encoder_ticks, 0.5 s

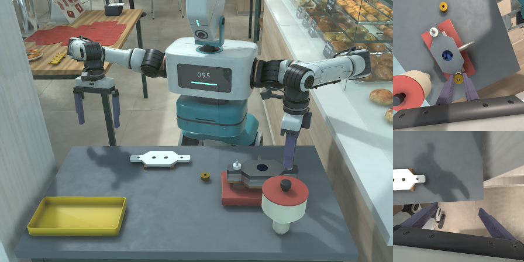R joints 146 80 -121 127 -74 98 -138, 344 -340 94, 14 1 -99, 8 -100 0, 128. L joints 135 58 -120 97 -67 98 120, 438 346 125, 0 0 -100, -100 7 0, 27. Torso joints 194. Base. Camera 1384 386 788, -81 -27 -52, -31 95 -3
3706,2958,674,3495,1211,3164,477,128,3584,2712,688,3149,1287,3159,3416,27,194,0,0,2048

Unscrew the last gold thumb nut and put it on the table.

3707,2957,674,3495,1213,3165,477,128,3565,2717,715,3149,1279,3171,3213,42,193,0,0,2048
